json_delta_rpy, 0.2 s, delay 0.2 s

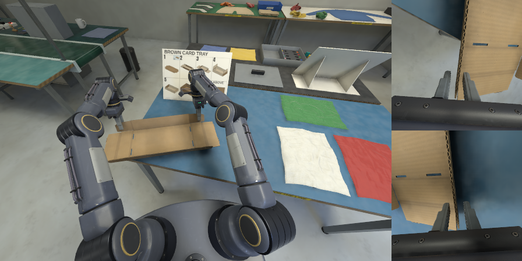R 609 -98 34, -36 -1 -93, 93 3 -36, 25. L 593 332 33, -35 -1 -93, -93 -4 35, 22. Base. Camera 50 -8 624, 61 -8 -79, -13 -99 0

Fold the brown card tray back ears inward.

{"right": {"grip": 0.16}, "left": {"position": {"x": 0.3, "y": 0.4, "z": 0.0}, "rotation": {"roll": -0.1, "pitch": 0.1, "yaw": 0.0}, "grip": 0.12}}
